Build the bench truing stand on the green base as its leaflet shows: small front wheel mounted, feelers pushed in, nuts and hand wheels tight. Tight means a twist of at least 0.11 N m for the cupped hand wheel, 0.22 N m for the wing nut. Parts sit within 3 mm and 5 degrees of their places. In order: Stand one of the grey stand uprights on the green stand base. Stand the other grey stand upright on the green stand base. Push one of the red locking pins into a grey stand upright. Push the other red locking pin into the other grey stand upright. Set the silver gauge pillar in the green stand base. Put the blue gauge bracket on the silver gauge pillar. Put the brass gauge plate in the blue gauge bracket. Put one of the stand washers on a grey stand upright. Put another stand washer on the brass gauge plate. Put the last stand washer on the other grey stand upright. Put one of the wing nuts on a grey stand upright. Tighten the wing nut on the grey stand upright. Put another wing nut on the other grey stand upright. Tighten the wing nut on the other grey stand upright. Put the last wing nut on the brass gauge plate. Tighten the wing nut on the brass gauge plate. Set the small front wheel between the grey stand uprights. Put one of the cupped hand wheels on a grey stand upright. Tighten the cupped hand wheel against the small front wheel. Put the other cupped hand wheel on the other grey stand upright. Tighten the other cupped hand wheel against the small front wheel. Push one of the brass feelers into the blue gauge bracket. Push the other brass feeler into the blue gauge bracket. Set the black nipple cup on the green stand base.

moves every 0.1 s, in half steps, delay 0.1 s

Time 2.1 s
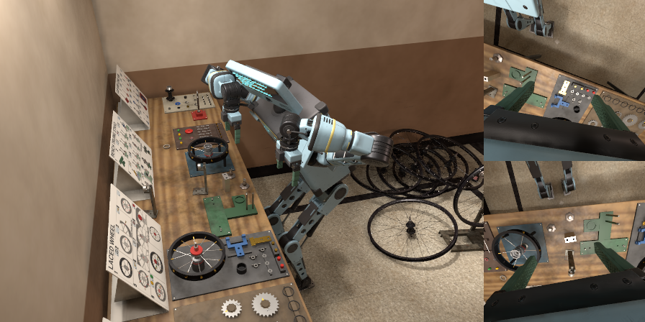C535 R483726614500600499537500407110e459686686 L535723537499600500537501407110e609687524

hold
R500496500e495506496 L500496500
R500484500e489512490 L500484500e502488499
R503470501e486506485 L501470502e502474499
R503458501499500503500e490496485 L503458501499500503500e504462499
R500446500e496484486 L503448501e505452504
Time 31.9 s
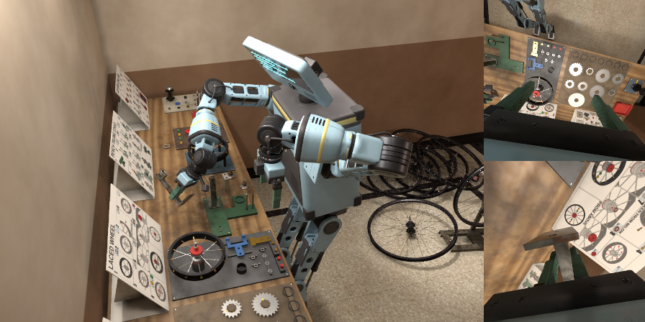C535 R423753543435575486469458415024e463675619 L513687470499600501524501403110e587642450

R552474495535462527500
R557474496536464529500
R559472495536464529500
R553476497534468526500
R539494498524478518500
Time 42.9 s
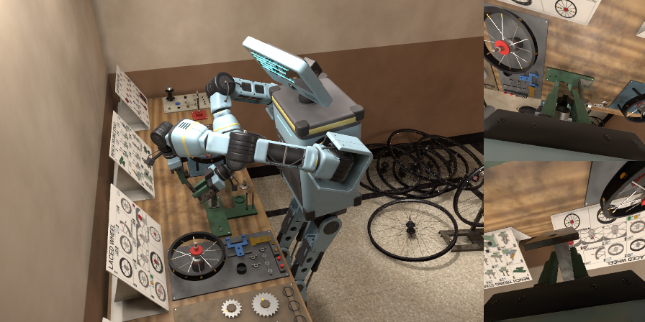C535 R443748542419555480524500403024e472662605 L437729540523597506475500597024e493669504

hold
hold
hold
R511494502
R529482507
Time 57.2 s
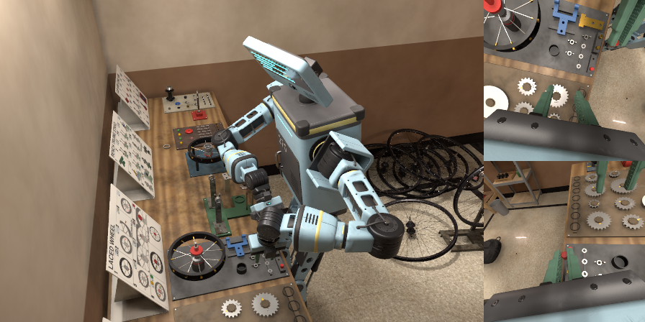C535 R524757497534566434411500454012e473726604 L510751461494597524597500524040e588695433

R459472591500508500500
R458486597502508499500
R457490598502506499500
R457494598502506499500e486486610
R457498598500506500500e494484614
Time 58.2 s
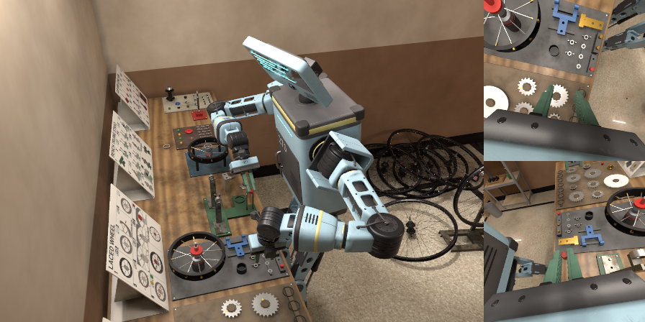C535 R501748548525567430406500466012e466719661 L510751462494597524597500524040e588696433

R458506597502506499500
R457508598502506499500
R458510597500506500500
R457514595500506500500
R460522588500506500500
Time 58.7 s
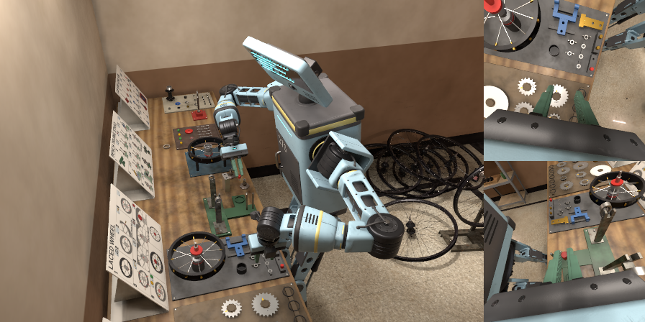C535 R490749572521567429404500471012e481712691 L510751462494597524597500524040e588696433

R469542570500506500500
R479560548500504500500
R478568524
R471570507
R458560487502502499500e474524472
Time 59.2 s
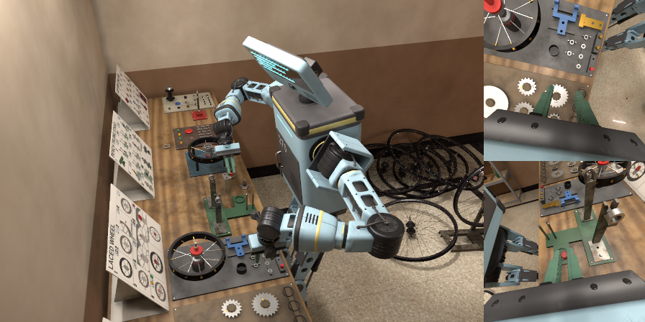C535 R480762591518566427403500476012e494711703 L510751462494597524597500524040e588696433

R440548475e462524460
R429536465
R433532460
R449528459
R470528462
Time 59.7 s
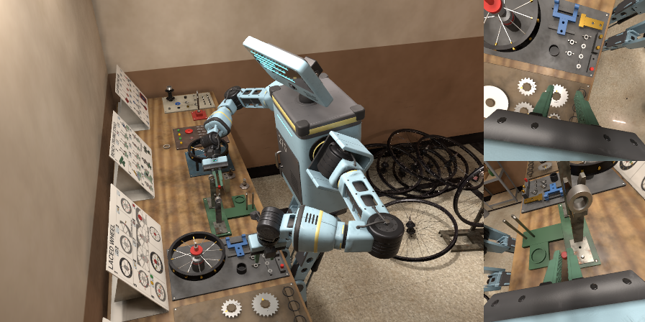C535 R466774585518567428403501477012e485719692 L510751462494597523597500524040e588695433

R485524467 L500500500
R494520473
R498514482
R501506490
hold
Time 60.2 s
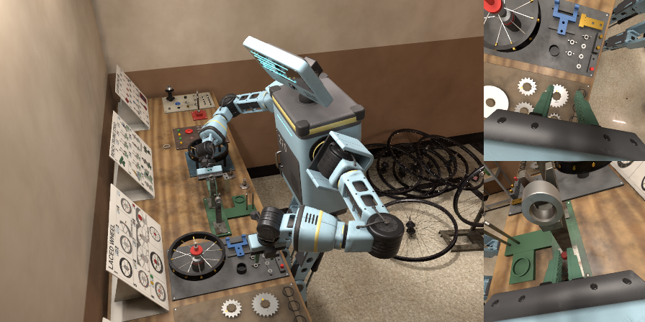C535 R460781575517567428403500477012e480724684 L510751461494597523597500524040e588695433

R500500500
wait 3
R499502498
R496506498498500501500
R494508499497500499500
R496508501
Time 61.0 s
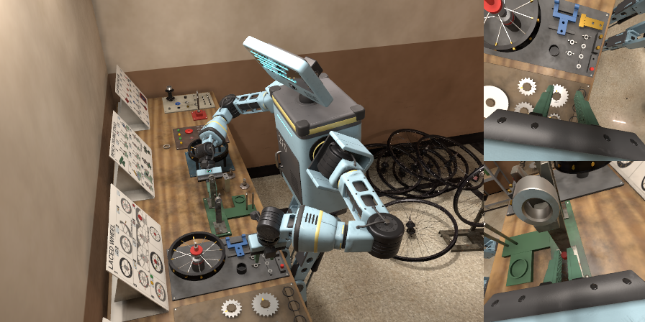C535 R460782574517566427403500477012e480724683 L510751461494597524597500524040e588695433

R499508498
R499510498
R500512500
R500510500
R500510500
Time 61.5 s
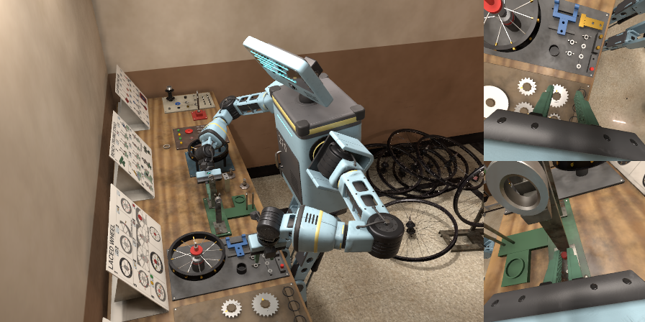C535 R459784574517566427403500477012e480726683 L510751461494597523597500524040e588695433

R500510500
R500512500
R500514500
R500508500
R500504500
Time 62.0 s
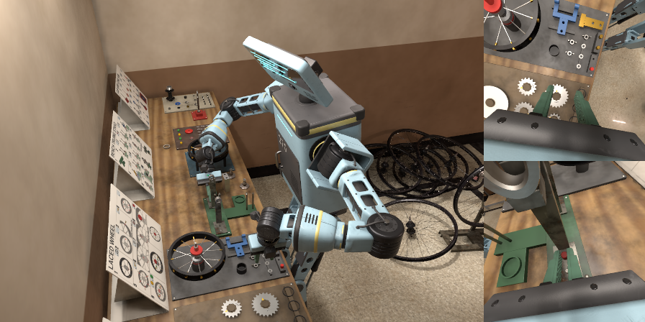C535 R459787574517566427403500477012e481727682 L510751461494597524597500524040e588695433

R500502500
hold
hold
R500502500500500500510 L507512510507504500483
R501500502 L518524520513508501500
R501490509 L525532527517510501500
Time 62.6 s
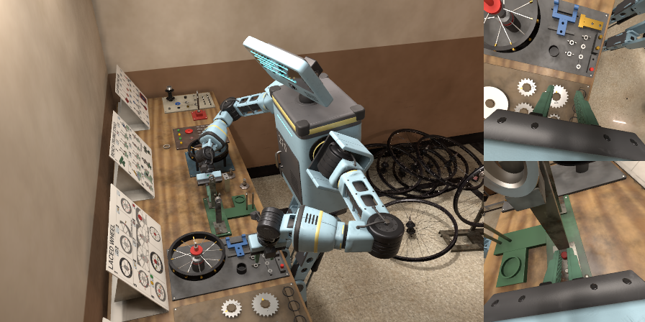C535 R459787574517566427403500477012e481728682 L510751462494597524597500524040e589696433

R500476519 L527534530520510501500
R500468526 L526534528519510500500
R503466527 L522530526517510501500
R501472523 L521528525517508501500
R501480516 L521528525517508501500
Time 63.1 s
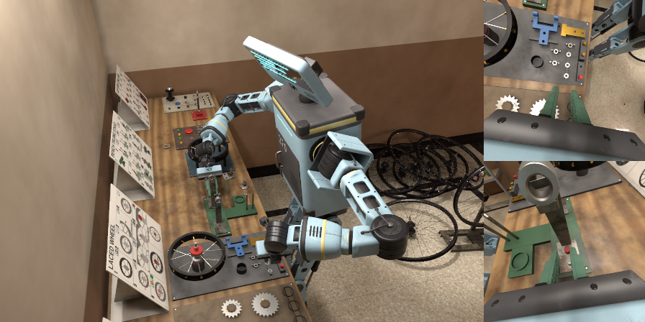C535 R460781579517566427403500477022e483724687 L517760470497591541599497513023e593698434

R500490507 L523530523517508501500
R501496502 L524532525518508502500
L523530523518508502500e502496499
R500500500 L520526523516508502500
L523530528518508502500
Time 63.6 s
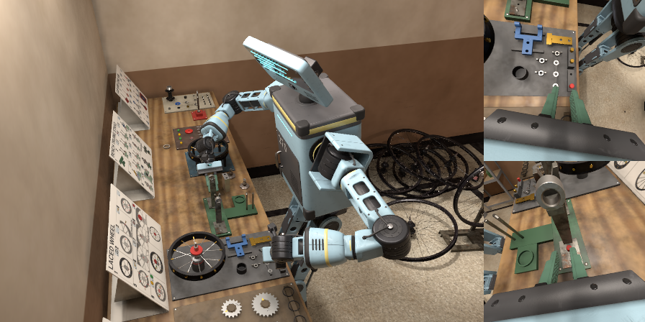C535 R460778582517566427403500477022e484722689 L523769477499583556600498505023e595699435

L527536530521510503500
L523528523517508503500
L515518516511504502500
L508510509507502500500
L505506504504502499500e491494497
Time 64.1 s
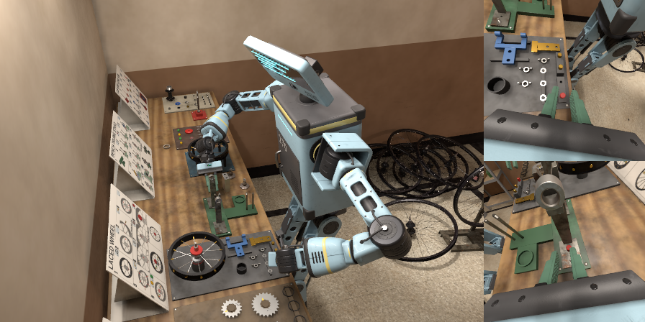C535 R460778582517566427403500477022e484722689 L528776483501573568600500498023e594698434

hold
L501500502
L501502502
hold
hold
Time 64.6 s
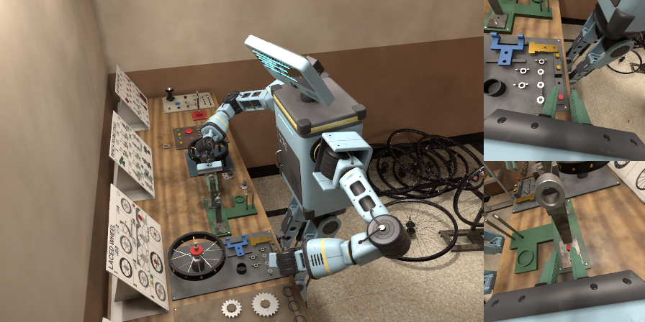C535 R460778582517566427403500477022e484722689 L529777484502572569600500498023e593698434

hold
L498520501
L497538502500498500500
L497542502
L498534501
L500522500500500500500
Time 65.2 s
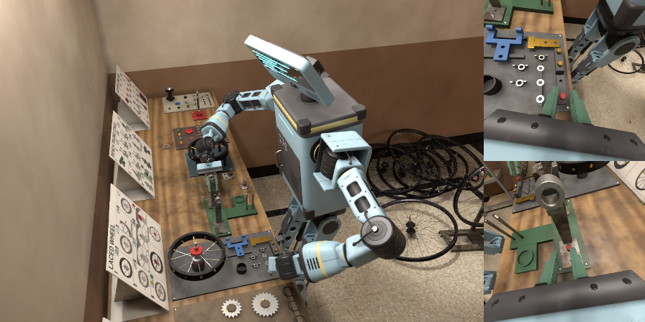C535 R460778582517566427403500477022e484722689 L528782484501572569600500498023e588698433

hold
hold
L500500500500500500477
hold
hold
